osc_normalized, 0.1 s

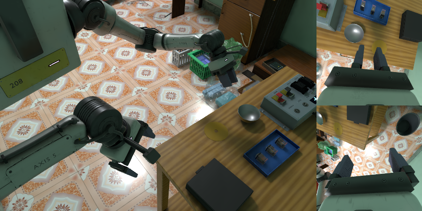R 486 28 313, 21 36 -91, 29 -91 -29, 94. L 465 539 189, 69 -11 -72, -9 -99 6, 28. Base. Camera 742 -179 849, -45 49 -74, 74 67 0

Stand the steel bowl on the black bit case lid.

[0.000, 0.000, 0.000, 0.000, 0.000, 0.000, -1.00, 0.052, 0.096, -0.094, -0.043, -0.011, 0.104, 0.41, 0.000, 0.000, 0.000]
